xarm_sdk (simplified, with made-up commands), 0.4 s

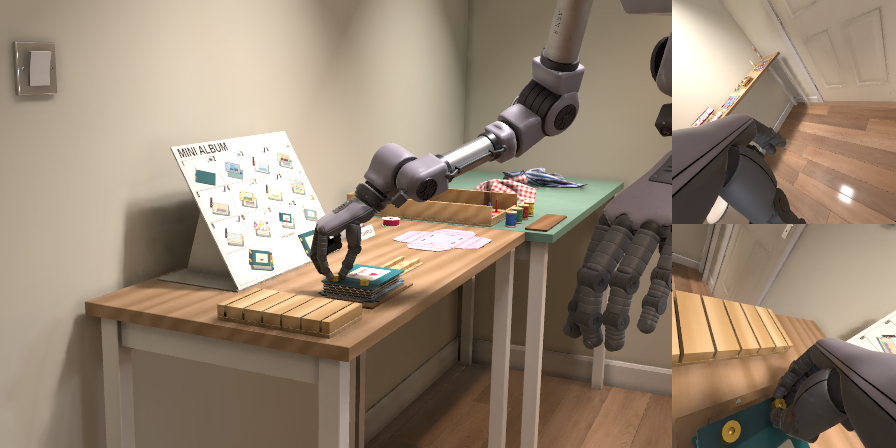R 373 -470 49, 4 -1 -100, 95 -31 4, 8, tips 14 35 124, 21 59 125, 5 58 125, -12 43 55, -28 40 50. L 593 425 239, 0 0 -100, -100 0 0, 96, tips 15 12 123, 26 -105 124, 5 -106 125, -16 -106 122, -40 -102 103. Base. Camera 1124 891 439, -47 -86 -19, -88 48 1
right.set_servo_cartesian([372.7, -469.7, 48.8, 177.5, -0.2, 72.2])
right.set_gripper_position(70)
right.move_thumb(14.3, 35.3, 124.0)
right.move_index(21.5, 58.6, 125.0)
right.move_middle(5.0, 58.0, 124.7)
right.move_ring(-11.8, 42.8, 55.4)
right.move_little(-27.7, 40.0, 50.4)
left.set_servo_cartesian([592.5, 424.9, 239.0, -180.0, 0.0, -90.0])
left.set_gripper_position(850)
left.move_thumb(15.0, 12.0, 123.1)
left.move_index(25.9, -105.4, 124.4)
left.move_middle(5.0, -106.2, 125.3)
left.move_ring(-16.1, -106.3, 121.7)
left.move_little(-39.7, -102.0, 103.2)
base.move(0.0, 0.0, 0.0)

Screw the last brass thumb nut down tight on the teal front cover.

right.set_servo_cartesian([374.7, -471.4, 47.6, 176.8, -0.2, 24.1])
right.set_gripper_position(0)
right.move_thumb(18.2, 43.3, 122.0)
right.move_index(21.1, 53.2, 123.6)
right.move_middle(5.0, 54.0, 122.9)
right.move_ring(-11.7, 42.8, 55.3)
right.move_little(-27.5, 40.1, 50.3)
left.set_servo_cartesian([592.7, 424.9, 239.1, -180.0, 0.0, -90.0])
base.move(0.0, -0.2, 0.0)
